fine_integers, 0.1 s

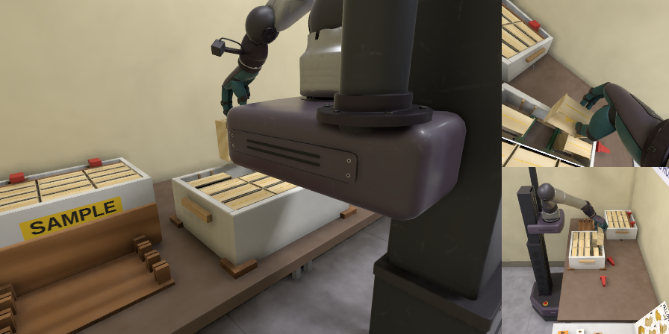R 446 -73 1041, 4 -6 -100, 100 -6 4, 35, tips 15 22 124, 24 71 125, 6 72 125, -10 43 56, -22 42 51. Base. Camera -186 383 1145, 75 -59 -31, -63 -78 -5
44565,-7297,104130,22370,21130,-190,3461,1454,2199,12411,2392,7144,12522,628,7176,12542,-976,4255,5594,-2188,4165,5127,0,0,0

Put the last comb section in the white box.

41202,-5640,103244,22021,21605,-222,2019,1589,3317,12188,2313,6640,12430,607,6697,12377,-987,4238,5600,-2139,4117,5171,-9,1,-1
